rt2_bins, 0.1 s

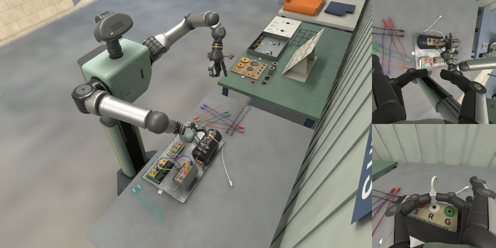R 521 113 155, 91 33 -26, 34 -94 0, 6, tips 0 -14 128, 23 78 145, 0 10 130, -23 78 145. L 424 330 414, 23 -52 -83, -7 -85 52, 22, tips 0 21 129, 23 -103 129, 0 -19 130, -23 -100 132. Base. Camera 905 -640 1247, -38 54 -75, 84 55 -4

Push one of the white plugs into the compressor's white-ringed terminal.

0 128 128 126 128 128 128 255 128 128 128 128 128 128 128 128 128 128 128 128 128 128 128 128 128 128 210 128 128 128 128 128 128 128 128 128 128 128 128 128 128 128
